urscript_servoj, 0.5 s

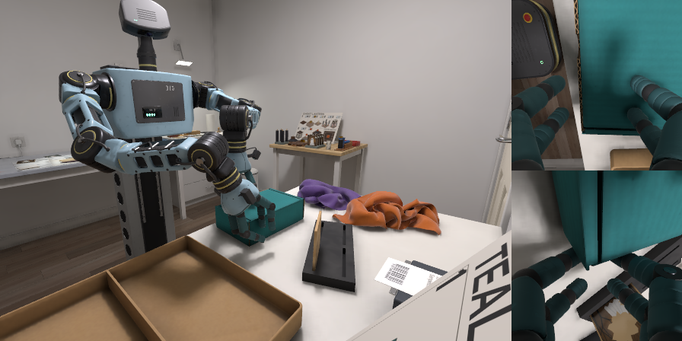R joints 52 12 -38 57 53 -72 -58, 649 -86 51, 28 41 -87, 11 89 45, 20, tips 19 -18 131, 19 18 131, -19 19 131, -19 -18 131. L joints 72 3 -78 65 70 -93 -128, 508 -23 81, -3 0 -100, 99 -12 -3, 61, tips 19 39 131, 19 -38 131, -19 -37 131, -19 41 132. Torso joints 692. Base. Camera 978 -492 331, -62 74 -25, 77 64 -1
servoj([0.9084, 0.2177, -0.6718, 0.9898, 0.9201, -1.2497, -1.0165]) # right
rq_move(210) # right
set_thumb([0.019, -0.018, 0.131]) # right
set_index([0.019, 0.018, 0.131]) # right
set_middle([-0.019, 0.019, 0.131]) # right
set_ring([-0.019, -0.018, 0.131]) # right
servoj([1.2574, 0.0586, -1.3543, 1.1352, 1.2252, -1.6260, -2.2277]) # left
rq_move(116) # left
set_thumb([0.019, 0.039, 0.131]) # left
set_index([0.019, -0.038, 0.131]) # left
set_middle([-0.019, -0.037, 0.131]) # left
set_ring([-0.019, 0.041, 0.132]) # left
set_torso([0.692])
set_base([0.000, 0.000, 0.0000])

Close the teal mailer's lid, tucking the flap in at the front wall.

servoj([0.9087, 0.2174, -0.6719, 0.9889, 0.9201, -1.2490, -1.0176]) # right
rq_move(209) # right
set_index([0.019, 0.018, 0.132]) # right
set_ring([-0.019, -0.017, 0.131]) # right
servoj([1.2562, 0.0310, -1.3516, 1.0749, 1.2444, -1.6396, -2.2574]) # left
rq_move(117) # left
set_thumb([0.019, 0.038, 0.131]) # left
set_middle([-0.019, -0.038, 0.131]) # left
set_ring([-0.019, 0.035, 0.131]) # left
